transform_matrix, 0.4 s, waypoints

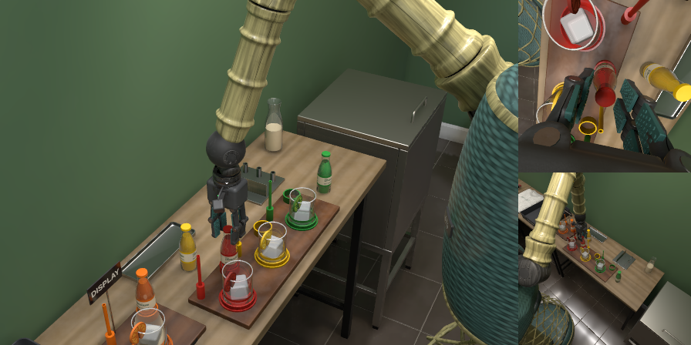R 641 -223 987, 0 0 -100, 91 -42 0, 40. Base. Camera 463 911 1946, 8 -82 -57, -100 -9 0
matrix: 0.417 0.909 0.003 0.641 0.909 -0.417 0.001 -0.223 0.002 0.003 -1.000 0.987; gripper: 0.040
base: 0.000 0.000 0.000

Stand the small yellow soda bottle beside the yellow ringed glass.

matrix: 0.417 0.909 0.003 0.662 0.909 -0.417 0.001 -0.226 0.002 0.002 -1.000 1.032; gripper: 0.044
